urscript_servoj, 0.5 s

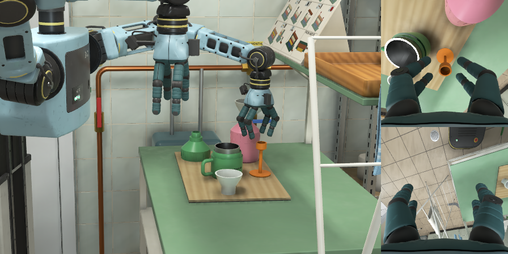R joints -8 133 27 110 -45 88 123, 391 -280 361, 0 0 -100, 0 100 0, 112, tips 19 -66 131, 19 66 131, -19 66 131, -19 -66 131. L joints 105 49 -117 74 -76 78 58, 554 349 138, -1 0 -100, 79 61 0, 47, tips 18 31 131, 19 -33 131, -19 -32 131, -19 32 131. Torso joints 693. Base. Camera 578 -1491 632, -12 96 -26, 99 13 2
servoj([-0.1324, 2.3205, 0.4720, 1.9190, -0.7857, 1.5387, 2.1432]) # right
rq_move(0) # right
set_thumb([0.019, -0.066, 0.131]) # right
set_index([0.019, 0.066, 0.131]) # right
set_middle([-0.019, 0.066, 0.131]) # right
set_ring([-0.019, -0.066, 0.131]) # right
servoj([1.8282, 0.8620, -2.0475, 1.2900, -1.3296, 1.3584, 1.0162]) # left
rq_move(147) # left
set_thumb([0.018, 0.031, 0.131]) # left
set_index([0.019, -0.033, 0.131]) # left
set_middle([-0.019, -0.032, 0.131]) # left
set_ring([-0.019, 0.032, 0.131]) # left
set_torso([0.693])
set_base([0.000, 0.000, 0.0000])

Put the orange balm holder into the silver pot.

servoj([-0.1333, 2.3207, 0.4722, 1.9183, -0.7853, 1.5390, 2.1427]) # right
servoj([1.8242, 0.8587, -2.0491, 1.2853, -1.3345, 1.3509, 1.0225]) # left
rq_move(155) # left
set_thumb([0.018, 0.030, 0.131]) # left
set_index([0.019, -0.030, 0.131]) # left
set_middle([-0.019, -0.030, 0.131]) # left
set_ring([-0.019, 0.030, 0.131]) # left
set_base([0.000, 0.000, -0.0002])
